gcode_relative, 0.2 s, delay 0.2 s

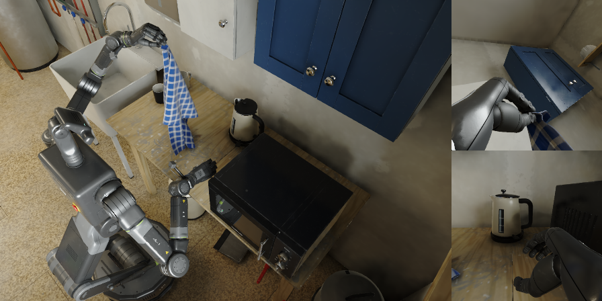R 448 -223 972, 55 44 -71, 83 -41 38, 45, tips 15 17 125, 21 77 125, 4 77 125, -13 78 122, -27 79 109. L 535 69 1462, 50 -80 -33, -11 32 -94, 0, tips 16 -39 125, 22 -52 126, 8 -49 125, -13 -47 122, -27 -49 109. Camera -132 -910 2261, 44 42 -80, 68 -73 0

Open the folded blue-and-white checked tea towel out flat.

T1 G91 G1 X-3.3 Y27.9 Z3.1 A6.1 B-1.4 C0.8 S45.6
T2 G91 G1 X1.7 Y4.2 Z21.7 A-2.7 B-0.6 C0.8 S0.0
